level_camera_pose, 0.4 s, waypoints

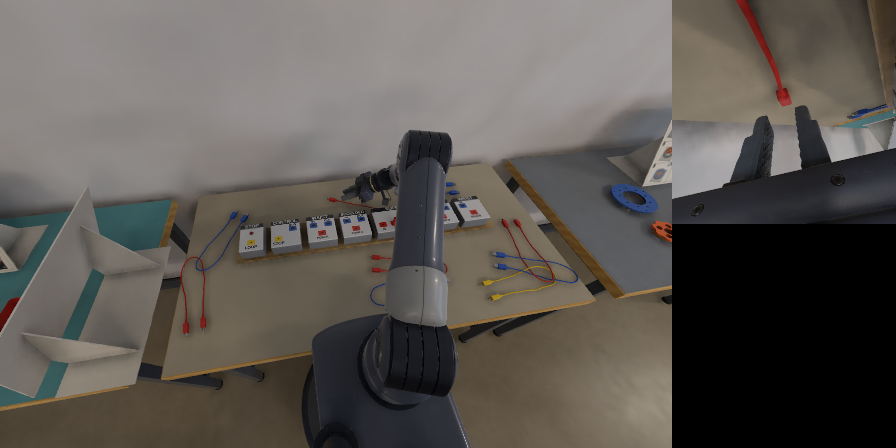R 37 722 664, -77 62 16, -20 -1 -98, 23. Base. Head -10 54. Camera 770, 0 81 59, 100 0 0
R509680416423562516480499402023 B500500500 E500500

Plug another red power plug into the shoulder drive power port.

R499687418423561517477499403028 E501500
